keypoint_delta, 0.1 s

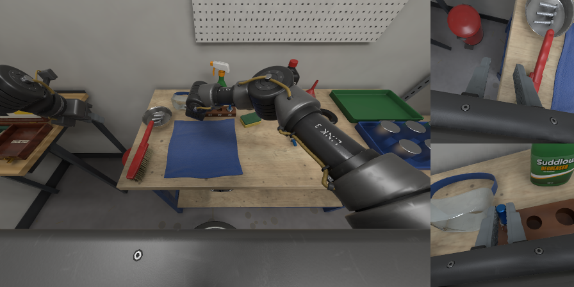R -72 484 608, 0 51 86, 100 0 0, 13. L -420 357 357, 0 88 48, 100 0 -1, 34. Base. Head 0 54. Camera 1460, 0 81 58, 100 0 0

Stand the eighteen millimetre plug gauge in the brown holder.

R501510500512490506487490506 L501500500 B500500500 E501500
